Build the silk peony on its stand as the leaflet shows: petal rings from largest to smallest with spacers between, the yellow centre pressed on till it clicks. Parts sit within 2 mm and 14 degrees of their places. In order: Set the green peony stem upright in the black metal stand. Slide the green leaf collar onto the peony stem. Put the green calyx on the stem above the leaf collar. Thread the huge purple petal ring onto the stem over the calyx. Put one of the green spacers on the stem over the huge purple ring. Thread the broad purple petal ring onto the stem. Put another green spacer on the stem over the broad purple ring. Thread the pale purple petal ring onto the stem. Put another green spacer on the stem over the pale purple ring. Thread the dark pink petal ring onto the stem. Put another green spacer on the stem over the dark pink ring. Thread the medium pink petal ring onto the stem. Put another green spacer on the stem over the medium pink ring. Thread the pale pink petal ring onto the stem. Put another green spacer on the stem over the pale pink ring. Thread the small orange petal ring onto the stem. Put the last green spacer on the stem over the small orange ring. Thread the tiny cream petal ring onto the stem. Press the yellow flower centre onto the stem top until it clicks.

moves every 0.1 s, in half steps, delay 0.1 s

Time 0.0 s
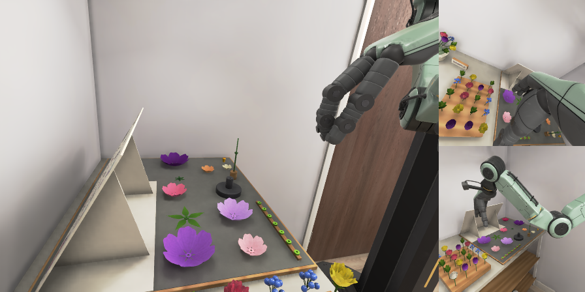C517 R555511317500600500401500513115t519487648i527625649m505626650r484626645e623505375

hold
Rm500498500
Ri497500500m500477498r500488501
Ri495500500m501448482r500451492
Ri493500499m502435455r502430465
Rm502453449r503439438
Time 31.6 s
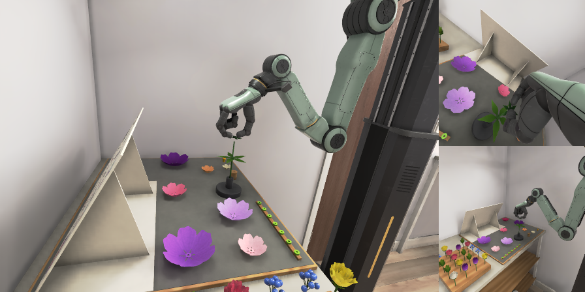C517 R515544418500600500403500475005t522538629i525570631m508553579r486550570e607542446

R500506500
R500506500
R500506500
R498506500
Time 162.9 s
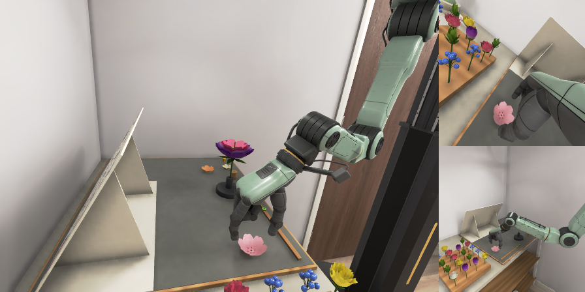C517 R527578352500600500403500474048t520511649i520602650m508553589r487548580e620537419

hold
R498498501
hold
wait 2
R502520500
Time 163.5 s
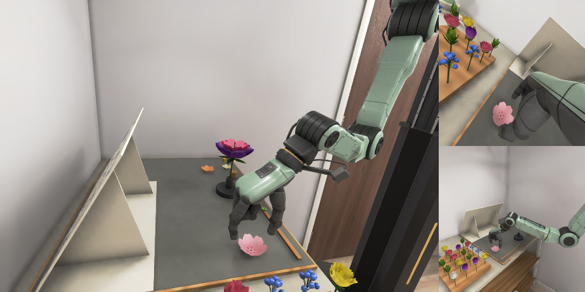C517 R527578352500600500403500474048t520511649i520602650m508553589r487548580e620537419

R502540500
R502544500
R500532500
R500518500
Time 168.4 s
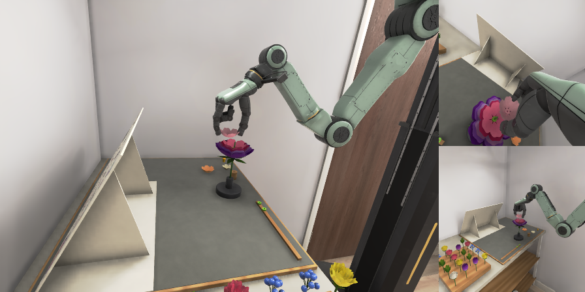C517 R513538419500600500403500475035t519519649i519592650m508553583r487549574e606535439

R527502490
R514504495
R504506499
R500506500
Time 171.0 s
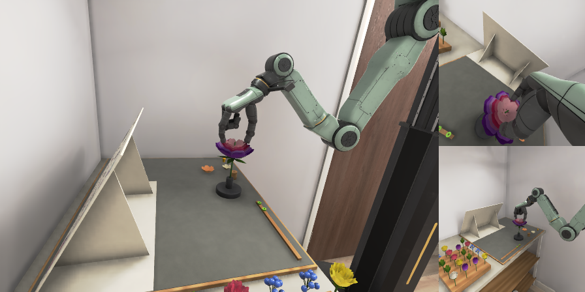C517 R517543417500600500403500474042t519514649i519597650m508553584r487549575e613538439

R500498500m500500504r500499504
R500484500m500500503
R500472500
R500478500
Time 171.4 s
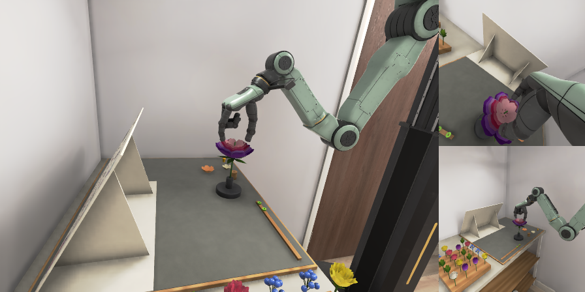C517 R517541417500600500403500475044t519513649i519599650m508553589r487548579e612537439

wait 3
Ri500501500
Rt500494501i500508501
Rt500485501i500517501
Rt500478499i500522498
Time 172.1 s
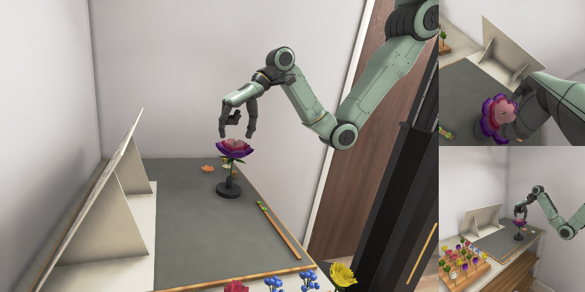C517 R517539417500600500403500474046t519512649i519601650m508553589r487548579e610537438

Rt500480498i501517497
hold
hold
hold
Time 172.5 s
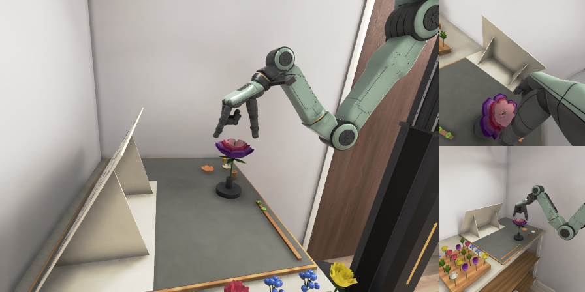C517 R517539417500600500403500474080t519488648i520622649m508553589r487548579e610537438

hold
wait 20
R509498482t501508501i500496501
R520500462500498500500t501511501i500493501
R535510443t500513501i500491501
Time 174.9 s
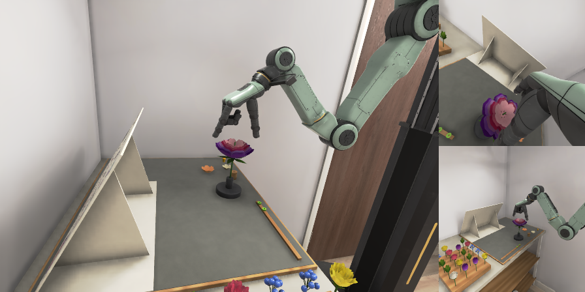C517 R518539416500600500403500475080t519489648i520622649m508553589r487548579e610537438

R548524434500498500500t500511500i500493499
R556540432t500511500
R559552437t500510499
R559564445t500510494i500497499
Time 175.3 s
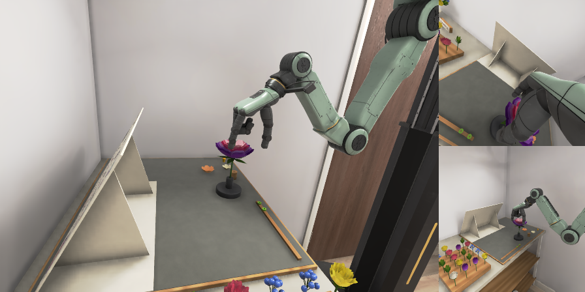C517 R527544402500600500404500473058t520504649i520609651m508553589r487548579e619540434

R554574456t501511487i500493500
R543584469t501510483i499490496
R533590485t501506488i500489490
R521592497498502500500t501506492i501490485
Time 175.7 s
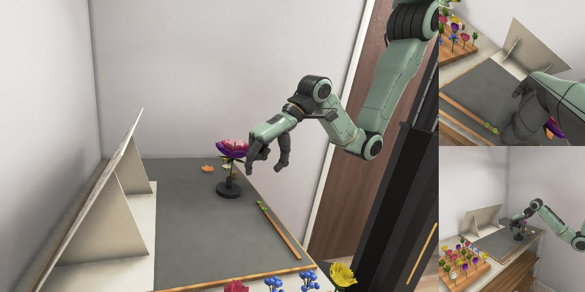C517 R539560392500600500404500473040t521519637i520602649m508553589r487548579e635543437

R513586505t501507496i502491484
R506568508t501510498i502491490
R500548506t500509499i502491496
R499524504t500505500i501490500
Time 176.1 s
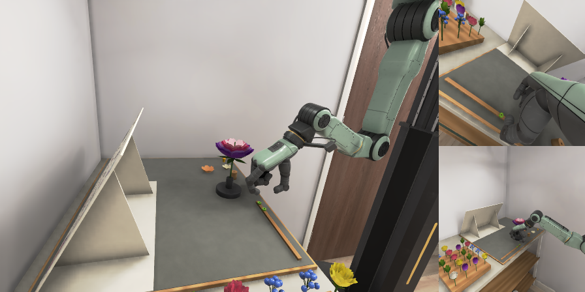C517 R542578392501600500403501474024t522527629i522588631m508553589r487548579e644545441

R500508502i501495500
Rt500499500i500495500
Rt500499500i500496500
Rt500501500
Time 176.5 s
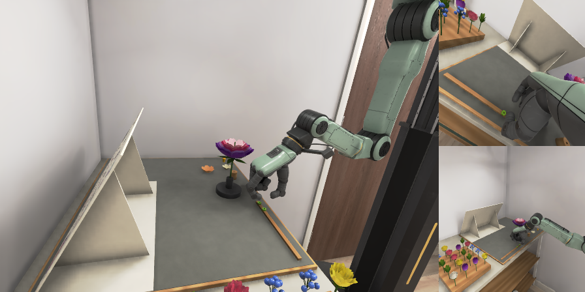C517 R542581393501600500403500474015t522532629i523580631m508553589r487548579e645545441

Rt500504500i500498500
Rt500502500
R500504500t500501499i500497499m500500498r500500499
R500518500t500501500i500499500m500500501r500501500
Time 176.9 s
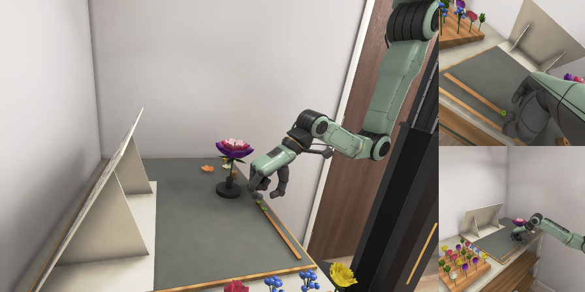C517 R542581393500600500403500474011t522535629i523577631m508553589r487548579e645545441

R500530502t500500499i500499499m500500501
R500536502t500502500i500501500r500500501
R500534500
R500528500
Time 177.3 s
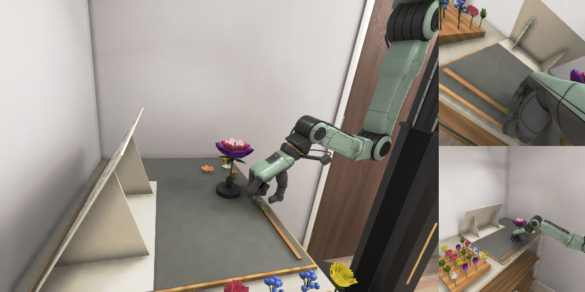C517 R542587393501600500403501474010t522535628i524576630m508553590r487549579e646545442

R500518500
R500508500
hold
hold
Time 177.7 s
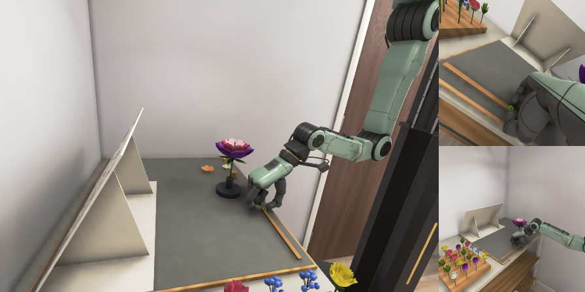C517 R542591393500600500403500474009t522536628i524576631m508553590r487548580e647545442

Rt500502500i500497500
Rt500504500i500495500
hold
Rt500503500i501495500
Ri501495500
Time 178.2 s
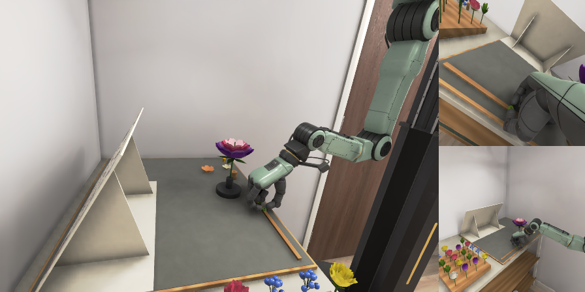C517 R542591393500600500403500474004t522540628i524572631m508553590r487548580e647545442

Ri501495500
Rt500503500i500495500
Rt500504500i500495500
Rt500501499i500499499m500500499r500500499
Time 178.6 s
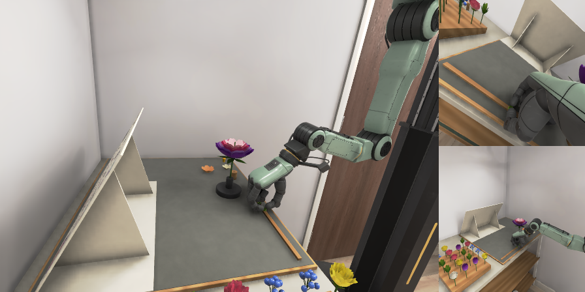C517 R542591393500600500403500474000t522541629i525567631m508553590r487548580e647545442

Rm500500497r500500497
Rm500500496
R500500500r500501497
R500498500
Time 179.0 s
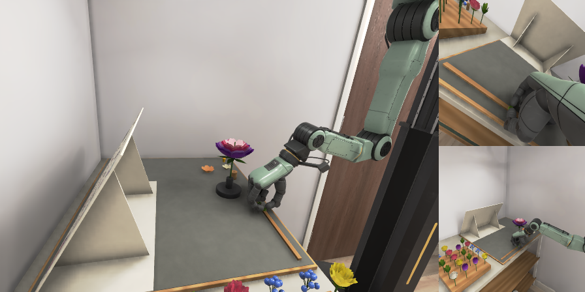C517 R542591393500600500403500474000t522541628i525567631m508553586r487548577e647545442

R500496500
R500490500
R500476500
R500456498
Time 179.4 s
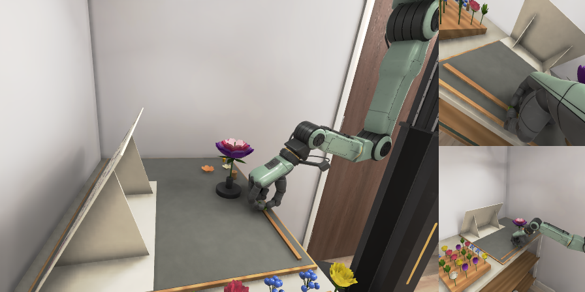C517 R542589393501600500403500474000t522541628i525567631m508553586r487549576e647545442

R501432496
R501414494
R497402497
R491400502
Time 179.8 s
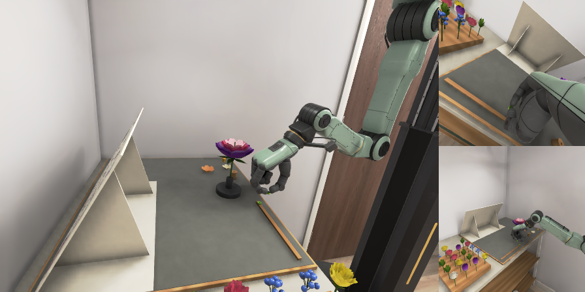C517 R542574392500600500403500474000t522541628i525567631m508553586r487549576e644545441

R483404510
R473416524
R459430541
R445442554
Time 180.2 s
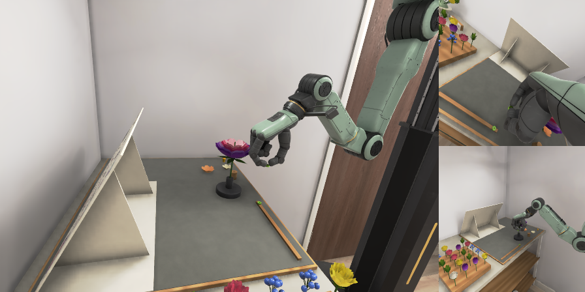C517 R538554396500600499403500474000t522541628i525567631m508553586r487549576e634543437

R436448564
R435454568
R438462567t500502500i500498500m500500499r500500499
R444470558
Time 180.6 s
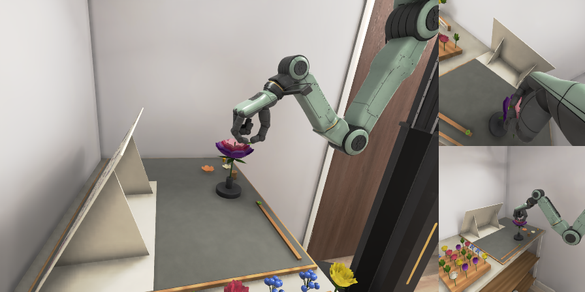C517 R524543410501600499403500474000t522541628i525567631m508553586r487549576e619540437

R458480545502502500500
R472488530
R488494514
hold
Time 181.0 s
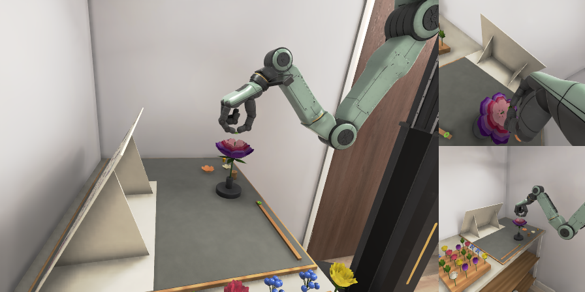C517 R516539419501600500403501475000t522541629i525567631m508553585r487549575e610536439

hold
hold
R501512496
R504524493
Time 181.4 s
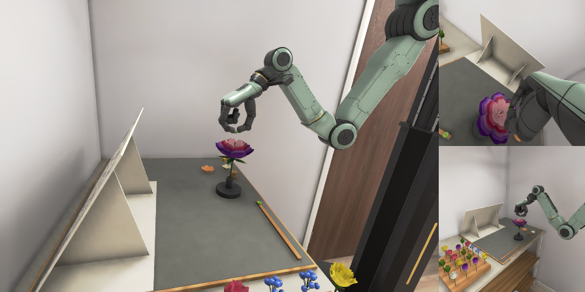C517 R516539419500600500403500475000t522541629i525567631m508553585r487549575e610536439

R504528493
R503522497
R500516500
R500510502
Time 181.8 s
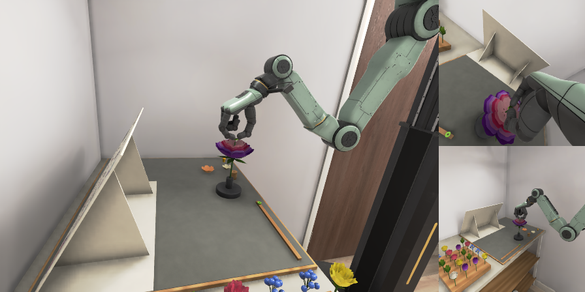C517 R517545417501600500403501475000t522541629i525567631m508553585r487549575e613538439

R500508502
R498506500
R498506500
R500506500
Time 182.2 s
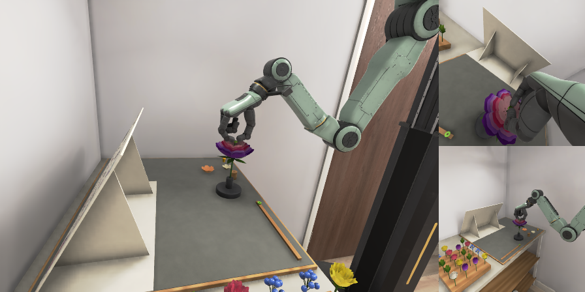C517 R516546418501600500403501475000t522541629i525567631m508553585r487549575e614538439

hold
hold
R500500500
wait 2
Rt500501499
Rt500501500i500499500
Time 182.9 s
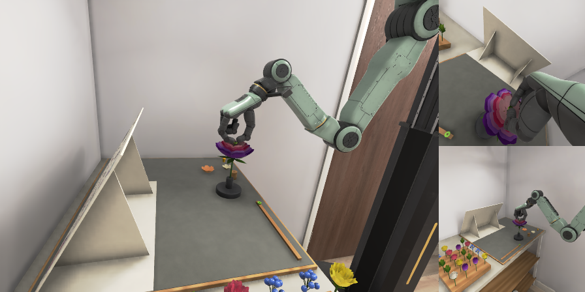C517 R517547418501600500403501475000t522541629i525567631m508553585r487549575e614538439

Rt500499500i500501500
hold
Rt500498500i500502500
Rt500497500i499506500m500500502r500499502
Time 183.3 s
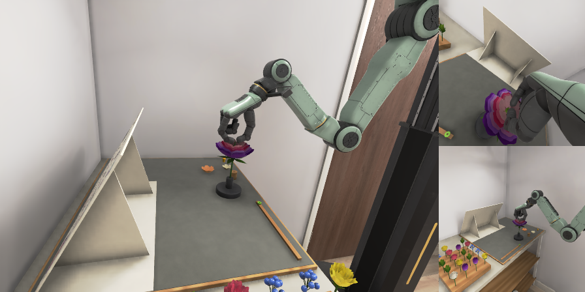C517 R517547418501600500403501475000t522540629i525567631m508553585r487549575e614538439

Rt500499500m500500503r500499503
Rr500499504
R500498500t500501500i500501499m500500502
R500484502t500498500i499504499m500500502
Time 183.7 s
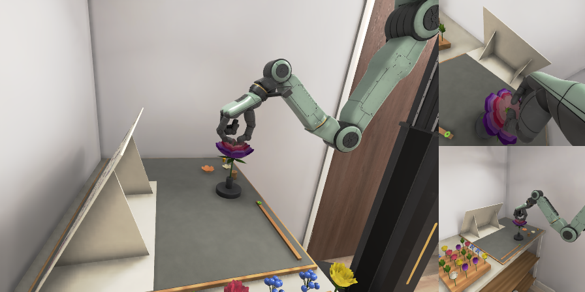C517 R517547418501600500403501475005t522539629i524573631m508553588r487548579e614538439

R499468506t500494500i499507500
R492466516t500490500i499510500
R486476532t500489500i499510500
R479496552500498500500t500489501i499511499
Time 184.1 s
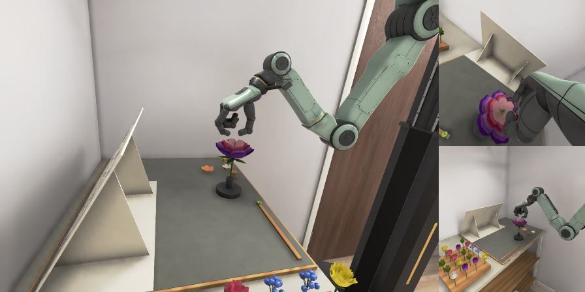C517 R515541420500600500403500475016t522532629i523581631m508553589r487548579e611537439

R472518569t499491503i498509503
R468540579t499494503
R464556578
R464570569
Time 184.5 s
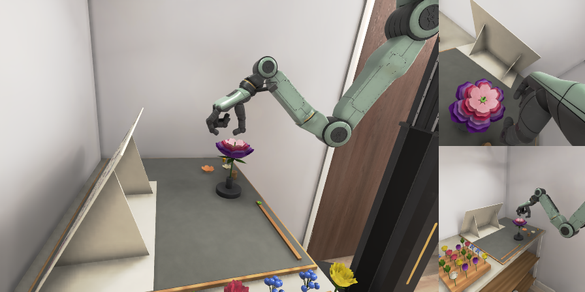C517 R509547435501600500404501474032t521522632i521592633m508553589r487548579e608536445

R465578559
R465584555500502502500
R466586551
R470584546501502502500
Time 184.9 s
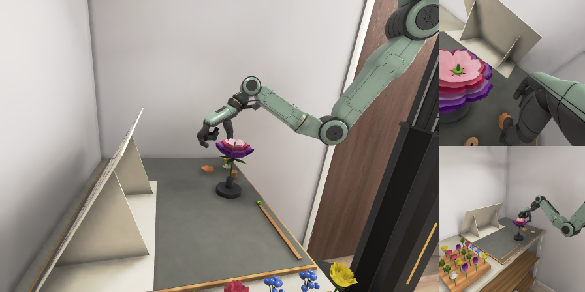C517 R501564449501600499403501474032t521521632i521592634m508553589r487548579e609536449

R474576539
R483562525
R493546511
R500526502
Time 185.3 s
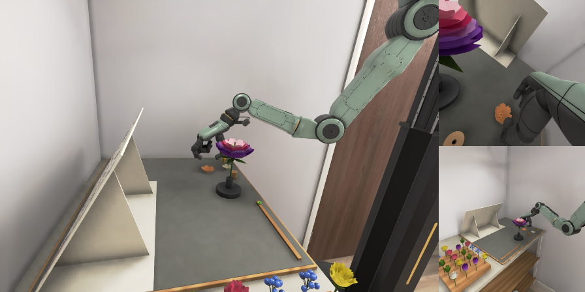C517 R496579456501600500403501475032t521521632i521592634m508553589r487548579e607535452

hold
hold
hold
R499520498
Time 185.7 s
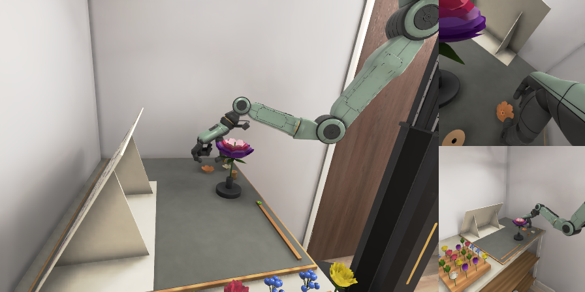C517 R497582456500600500403500475032t521521632i521592634m508553589r487548579e608536452

R499540498
R500542500
R500532500
R500516500
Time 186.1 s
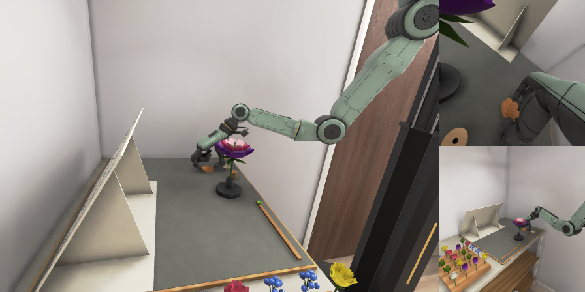C517 R496589456500600500403500475032t521521632i521592634m508553589r487548579e608536452

hold
R500500500
Rt501504497i501497497
R500500500t501507497i501493497
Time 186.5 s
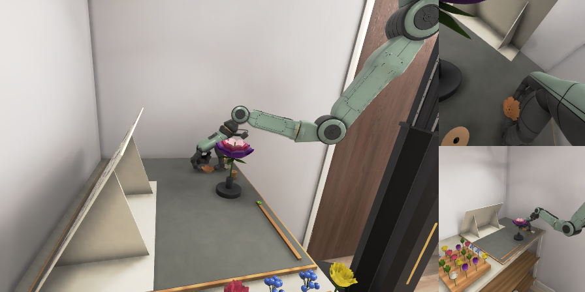C517 R496590456500600500403500475032t521521632i521592634m508553589r487548579e609536452

Rt501510497i502491497
Rt500506500i500497500
Rt500498501i500502500m500500499r500500499
Rm500500497r500501497
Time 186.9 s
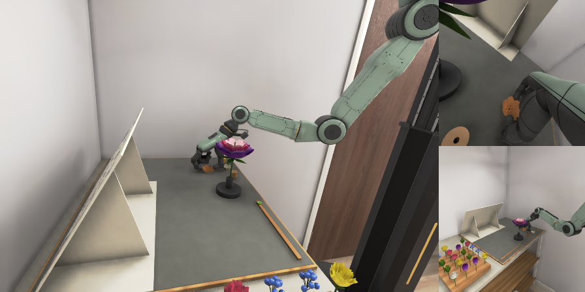C517 R496590456500600500403500475025t522526630i522587631m508553589r487548579e609536452

Ri500501500m500500496r500500497
Rt500503498i500496499m500500496r500501497
hold
R500496500i500501499m500500504r500500504
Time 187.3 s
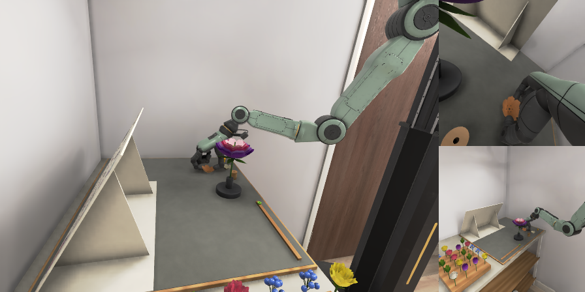C517 R496590456500600500403500475026t522525630i522587631m508553585r487549576e609536452

Ri500499499r500499504
Ri500498499m500500502r500500501
Ri500496500m500500497r500500497
R500486500
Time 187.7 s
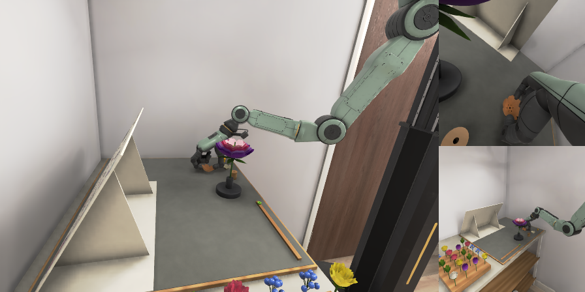C517 R496590456500600500403500475025t522526629i522587630m508553588r487549578e609536452

R500466500i500498500m500500497r500500497
R504446493m500500498
R506428483
R511416474
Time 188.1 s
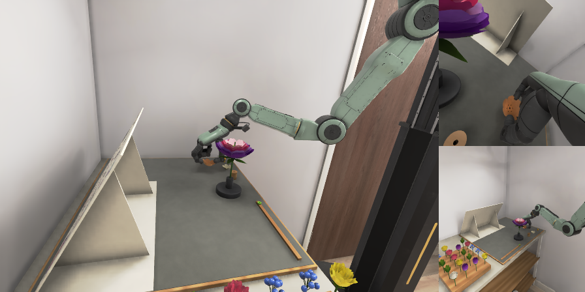C517 R497581455500600500403500475025t522526629i522586630m508553584r487549575e609536452

R512410468
R513408464
R514406462
R516410461
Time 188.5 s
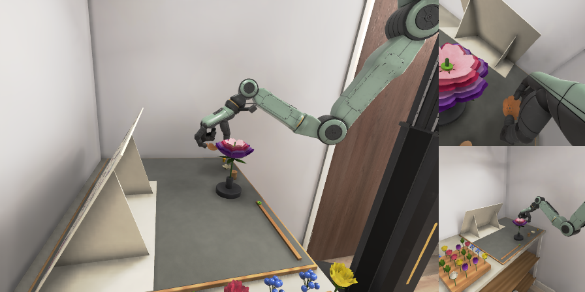C517 R499561448499600500403499475025t522526629i522586630m508553584r487549575e608536450

R519416455
R524430444
R532442432
R535460426
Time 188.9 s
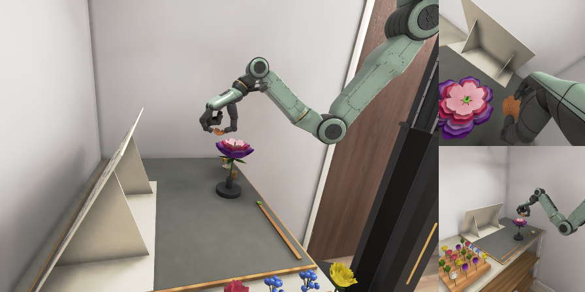C517 R504544437499600500403499475025t522526629i522586630m508553584r487549575e605534446

R535478426
R530494437
R524502454
R513504474
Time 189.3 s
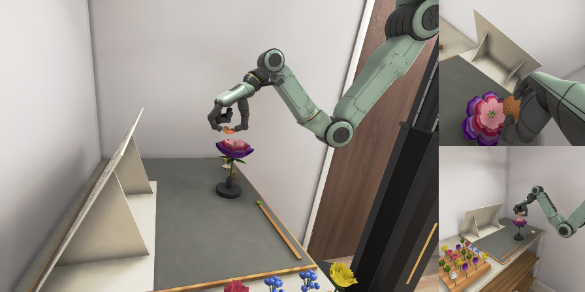C517 R512540422500600500403500475025t522526629i522586630m508553584r487549575e607535441

R504502491
hold
hold
R503502497500498490500
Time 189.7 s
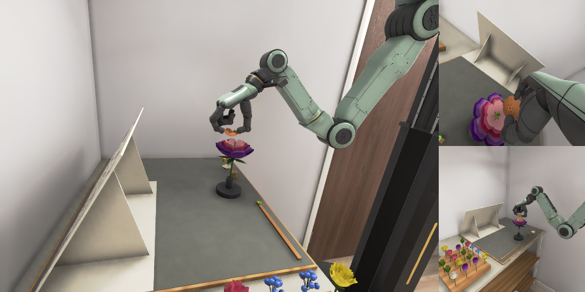C517 R513541420500600500403500475025t522526629i522586630m508553584r487549575e608536439

R508502494503498480500
R510504492504500476500
R510506492503500478500
R514504493501500486500
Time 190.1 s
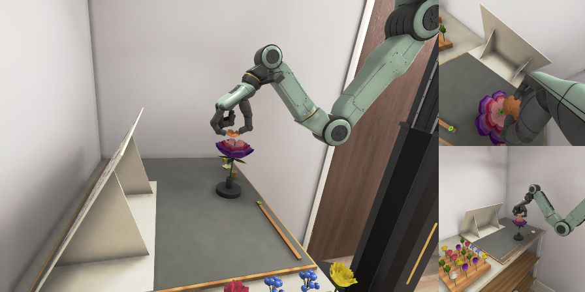C517 R515541419514599502404514475025t522526629i522586630m508553584r487549575e603533438

R516502494
R511506497
R504506499
R500506500
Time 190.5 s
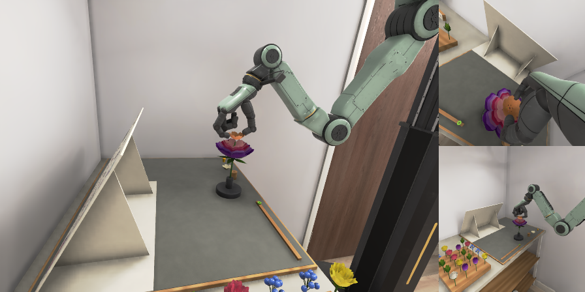C517 R518542418518598502405518475025t522526629i522586630m508553584r487549575e602533438

R498506500
R500506500
R500506500
R500506502
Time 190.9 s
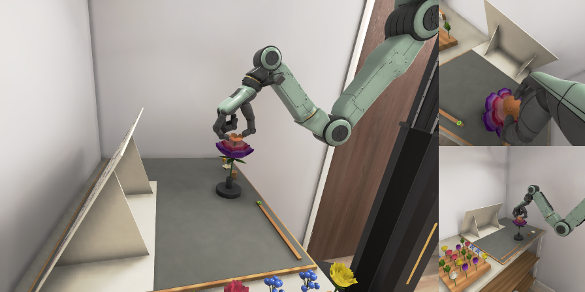C517 R518544418518598502405518475025t522526629i522586630m508553584r487549575e603533438

R500506502
R498508501
R498510500
hold
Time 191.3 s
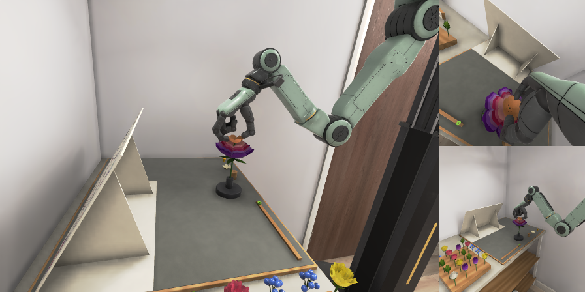C517 R517545418518598502405518475025t522526629i522586630m508553584r487549575e604534438

R502502500
hold
hold
R500502500
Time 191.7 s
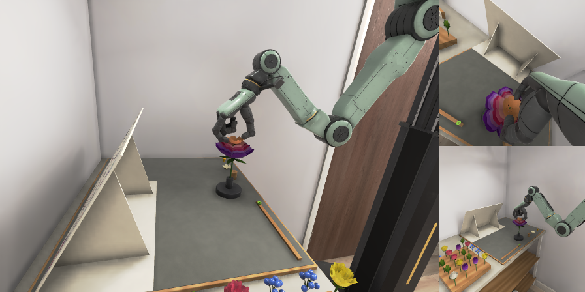C517 R517546418518598502405518475025t522526629i522586630m508553584r487549575e604534438

R500504500t501501500
Ri500499500
Rt500499500i500501500
hold
